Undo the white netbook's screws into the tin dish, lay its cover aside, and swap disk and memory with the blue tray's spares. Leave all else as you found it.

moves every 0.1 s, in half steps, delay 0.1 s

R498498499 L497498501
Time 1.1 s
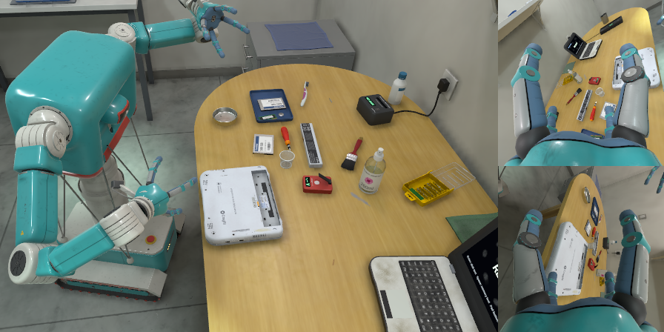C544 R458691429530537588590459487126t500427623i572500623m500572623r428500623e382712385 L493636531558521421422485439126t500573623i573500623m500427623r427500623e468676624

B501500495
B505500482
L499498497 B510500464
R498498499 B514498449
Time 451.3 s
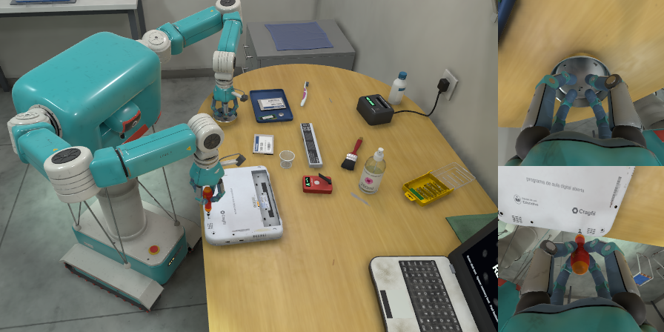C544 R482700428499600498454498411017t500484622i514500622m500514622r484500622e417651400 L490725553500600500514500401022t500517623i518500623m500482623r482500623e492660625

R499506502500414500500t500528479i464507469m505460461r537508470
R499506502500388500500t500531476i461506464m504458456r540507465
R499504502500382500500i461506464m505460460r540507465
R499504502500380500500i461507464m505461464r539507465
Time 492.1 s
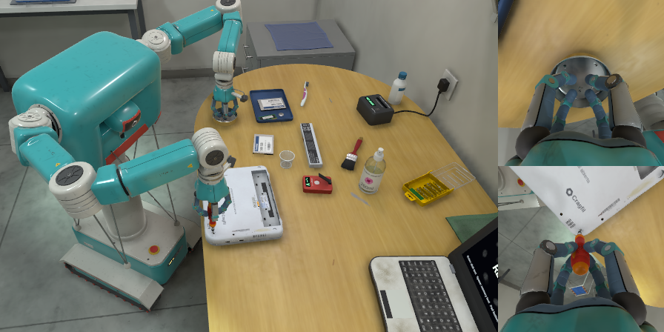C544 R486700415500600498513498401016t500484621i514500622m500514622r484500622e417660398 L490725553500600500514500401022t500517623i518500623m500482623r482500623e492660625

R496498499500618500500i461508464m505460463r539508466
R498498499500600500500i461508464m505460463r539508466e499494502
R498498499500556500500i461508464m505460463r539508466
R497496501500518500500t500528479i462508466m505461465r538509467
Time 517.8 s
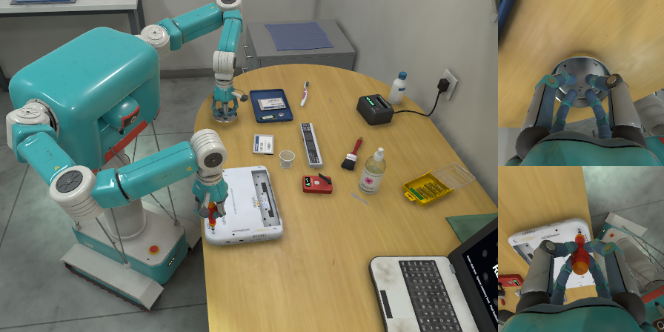C544 R485700416499600502445498584017t500484622i514500622m500514622r484500622e417662397 L490725553500600500514500401022t500517623i518500623m500482623r482500623e493658624

R499498504502618501500i461507464m505461463r539507465
R499498504500618500500i461507464m505461464r539507465
R499496502499618502500i461507464m505461463r539507465
R499496502499618502500t500530477i461507464m505460462r539507465e500496500
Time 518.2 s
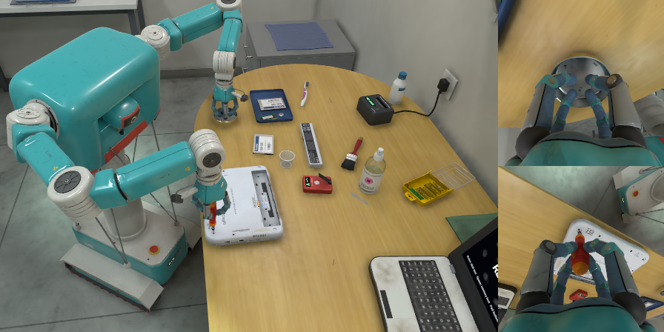C544 R485700416501600502528498596016t500484621i514500622m500514622r484500622e416663397 L490725553500600500514500401022t500517623i518500623m500482623r482500623e493658624

R501496503500618500500i461507464m505460462r539507465
R502494501500618500500i461507464m505460462r539507465
R500496500500618500500i461507464m505460463r539507465
R500498500500620500500i461507464m505460463r539507465e500496500
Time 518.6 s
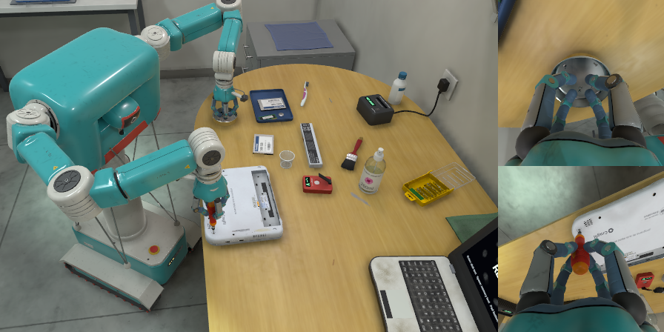C544 R486700416502600501592498540016t500484621i514500622m500514622r484500622e417662397 L490725553500600500514500401022t500517623i518500623m500482623r482500623e493658624

R500498500502618501500i461507464m505460463r539507465
R500496500502618501500i461507464m505460462r539508465
R500496500499618502500i461507464m505460462r539508465
R498498499499618502500i461507464m505460463r539508465e503494503
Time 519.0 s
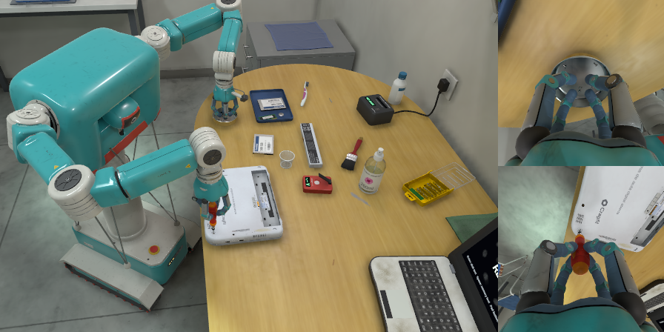C544 R486700416502600499590498456016t500484621i514500622m500514622r484500622e417662397 L490725553500600500514500401022t500517623i518500623m500482623r482500623e493658624

R498496499500618500500i461507464m505460463r539508465
R499496497500618500500i461507464m505460463r539508465
R498498499500618500500i461507464m505460462r539508465
R498496499500618500500i461507464m505460462r539508465
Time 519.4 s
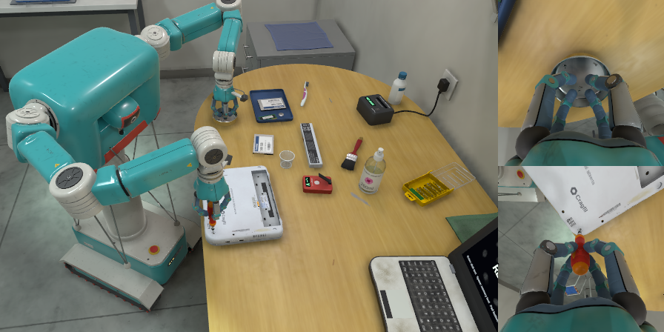C544 R486700415500600498523498403016t500484621i514500622m500514622r484500622e418661398 L490725553500600500514500401022t500517623i518500623m500482623r482500623e493658624

R498496499500618500500i461507464m505460463r539508465e501496503
R498496499499600502500i461507464m505460463r539508465
R497496501500556500500i461507464m505460462r539508465
Rt500529478i462507466m505461464r538508467
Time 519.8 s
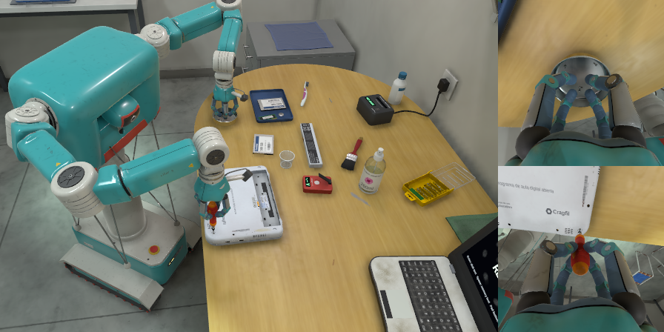C544 R486699415498600498444498417016t500484621i514500622m500514622r484500622e418661399 L490725553500600500514500401022t500517623i518500623m500482623r482500623e493657624

R498496499500502500500t500524484i468509475m506466474r533510476
Rt500522485i470509478m507468476r530510479
Ri470509478m506465472r530510479
Ri470509478m506464470r530510479
Ri470509478m506464470r530510479
R499498502i470509478m506464470r530509479
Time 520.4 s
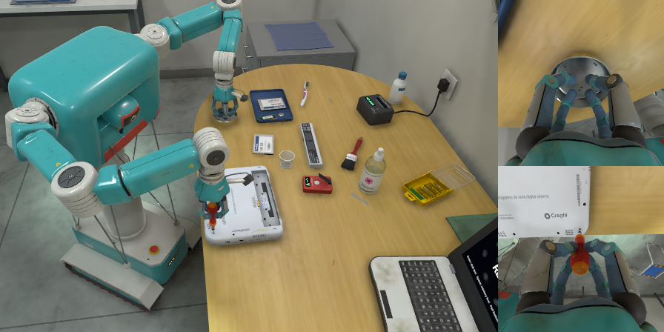C544 R486700415498600498438498422017t500484622i514500622m500514622r484500622e418661398 L490725553500600500514500401022t500517623i518500623m500482623r482500623e493657624

R500500500i470509478m506464470r530509479
Ri470509478m506464470r530509479
Ri470509478m506464470r530509479
R497496501i470509478m506464470r530509479
Ri470509478m506464470r530509479
R497498501i470509478m506464470r530509479
R497502501i470509478m506464470r530509479
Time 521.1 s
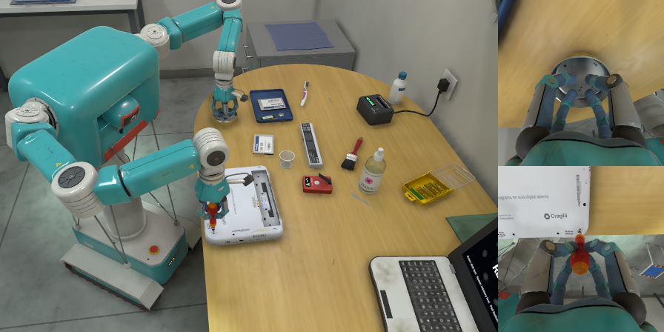C544 R486700415498600498438498421017t500484622i514500622m500514622r484500622e418661398 L490725553500600500514500401022t500517623i518500623m500482623r482500623e493657624

R498504499i470509478m506464470r530509479
R498504499500496500500i470509478m506464470r530509479
R499504502500462500500t500526483i467508474m505462466r534509475
R499504502500416500500t500528480i464507469m505459461r537508470
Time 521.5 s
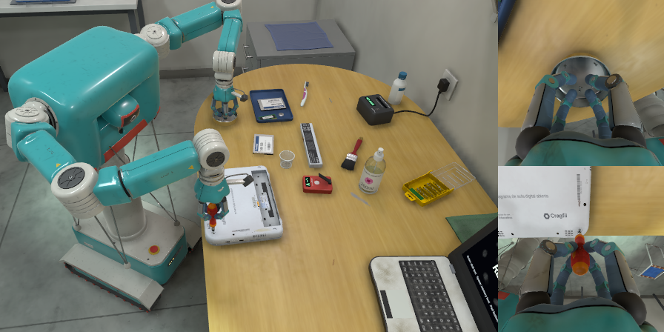C544 R486701415498600498441498419017t500484622i514500622m500514622r484500622e418662398 L490725553500600500514500401022t500517623i518500623m500482623r482500623e493657624

R499504502500388500500t500530477i461507464m504458456r540507465
R499504502501380498500i461507464m505459459r540507465
R499504502501380498500i461507464m505461463r539507465e495500496
R499504502498380499500i461507464m505461464r539507465
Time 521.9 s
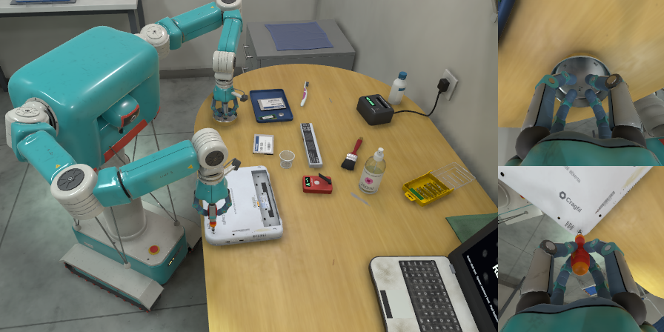C544 R486701415500600498517498401016t500484621i514500622m500514622r484500622e418663398 L490725553500600500514500401022t500517623i518500623m500482623r482500623e493657624

R499504502498380499500i461507464m505461463r539507465
R499504504500380500500i461507464m505460461r539507465
R497502503500382500500i461507465m505460462r539507466
R496502500500380500500i461507465m505460463r539507466
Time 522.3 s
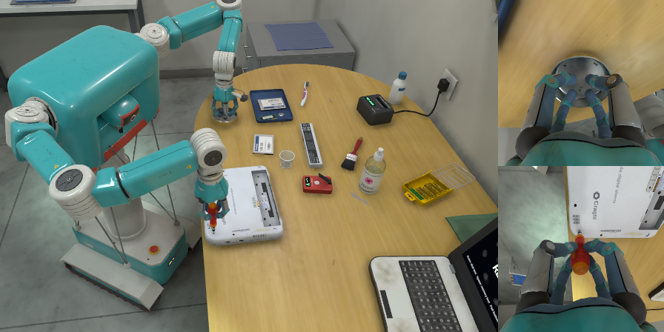C544 R486701416502600499586498450016t500484621i514500622m500514622r484500622e417662397 L490725553500600500514500401022t500517623i518500623m500482623r482500623e493657624

R496502500500380500500i461507464m505460462r539507465
R496502500500382500500i461507464m505460462r539507465e496498494
R496502500500380500500i461507465m505460463r539507466
R497502501500380500500i461507464m505461463r539507465
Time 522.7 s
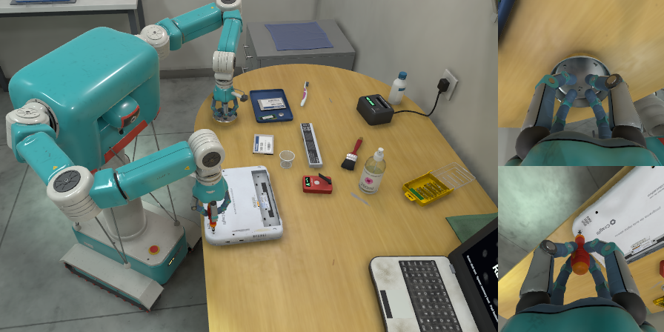C544 R486701416503600501594497534016t500484621i514500622m500514622r484500622e416663397 L489725553500600500514500401022t500517623i518500623m500482623r482500623e493658624

R497502501500380500500i461507465m505460463r539507466
R496502500500380500500i461507464m505460462r539507465
R496502499500382500500i461507464m505460462r539507465e499500502
R496502499500380500500i461507464m505460462r539508465
